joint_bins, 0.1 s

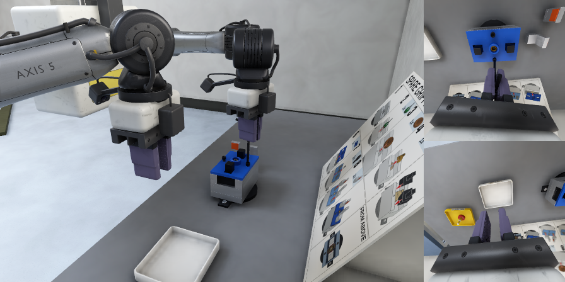R joints 89 67 -77 111 94 -101 44, 463 -367 185, 0 0 -100, -1 100 0, 19. L joints 92 -3 -87 70 91 -93 57, 534 -119 150, 0 0 -100, 28 96 0, 5. Torso joints 283. Base. Camera 701 -684 390, -38 83 -40, 91 41 -2

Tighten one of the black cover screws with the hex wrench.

128 128 128 128 128 128 128 53 127 128 129 129 127 127 171 0 128 128 128 128
